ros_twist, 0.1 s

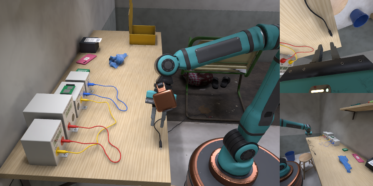R 459 307 87, 0 50 -87, -100 -2 -1, 25. Camera 352 983 675, 21 -81 -55, -96 -26 1

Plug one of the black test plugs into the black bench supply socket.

twist: {linear: {x: -0.013, y: 0.010, z: -0.070}, angular: {x: 0.00, y: 0.04, z: 0.36}}
gripper: {position: 0.025}
